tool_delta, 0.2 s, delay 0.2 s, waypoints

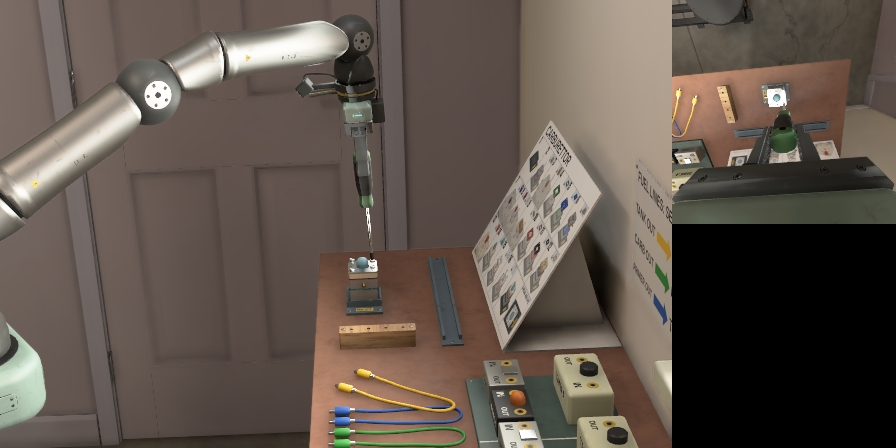R 16 590 1846, 4 100 3, 1 -3 100, 32. Base. Camera 845, -2 35 94, 100 5 0

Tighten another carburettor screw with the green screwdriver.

R498498510500500500494 B500500500
